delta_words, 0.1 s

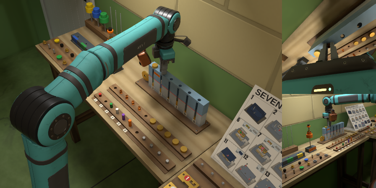R 80 750 906, 0 100 -1, 26 -1 -97, 10. Camera 885, -1 70 72, 100 1 0

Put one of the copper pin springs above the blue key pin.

R right 0 tipaway 0 close 3
